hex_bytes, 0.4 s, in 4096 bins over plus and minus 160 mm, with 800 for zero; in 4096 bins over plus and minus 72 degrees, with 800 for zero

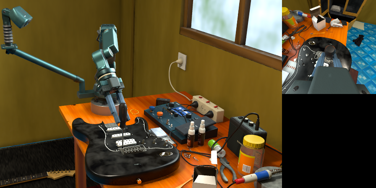R -47 481 1091, 37 75 -55, -83 1 -55, 26. Camera 1359, 1 34 94, 100 -3 0

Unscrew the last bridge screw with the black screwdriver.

80F8147F397580D651FFF
